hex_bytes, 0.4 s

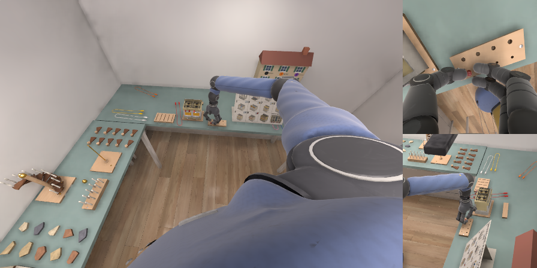R 85 902 820, 0 100 0, 86 0 -51, 10, tips 0 -17 159, 15 16 160, -15 15 160. Base. Camera 934, 0 80 61, 100 0 0

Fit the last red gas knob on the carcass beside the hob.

7F87F7863800800800EEF800800800800800800800800800800800800
